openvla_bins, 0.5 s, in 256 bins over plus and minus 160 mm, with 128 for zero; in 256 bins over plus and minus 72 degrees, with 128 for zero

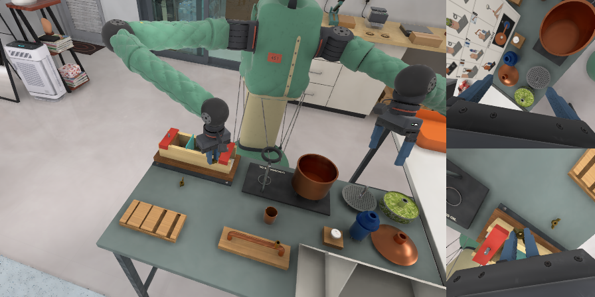R -38 40 887, -6 73 69, -84 33 -43, 16. L 487 12 730, -10 91 40, -5 -41 91, 110. Base. Camera 1525, 6 -72 -69

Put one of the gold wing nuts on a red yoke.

168 85 154 129 117 117 0 129 128 128 128 128 128 255 128 128 128
